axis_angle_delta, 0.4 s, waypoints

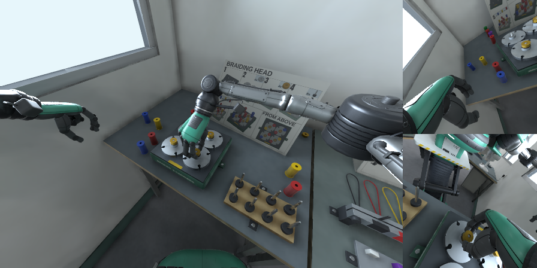R 445 24 91, -1 0 -100, -80 60 1, 19, tips 15 29 124, 24 63 125, 6 64 125, -10 40 64, -21 39 58. L 467 388 157, 0 0 -100, -96 26 0, 38, tips 15 -20 124, 24 -73 125, 6 -73 126, -10 -40 66, -21 -39 60. Base. Head 1 36. Camera 155 2 468, 71 1 -71, 2 -100 0

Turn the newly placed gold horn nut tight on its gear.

right position: 0.0 -0.1 -0.1; rotation: -0.02 -0.02 -1.00 28.0; gripper: 0.3; thumb: 0.2 2.6 -0.9; index: -0.2 -1.2 -0.4; middle: -0.1 -1.2 -0.5; ring: 0.0 0.0 -0.4; little: 0.1 0.1 -0.3
left gripper: 3.8; thumb: 0.0 0.0 0.0; middle: 0.0 0.0 0.0; little: 0.0 0.0 0.0
base: 0.0 0.0 0.0
head: 0.2 0.0
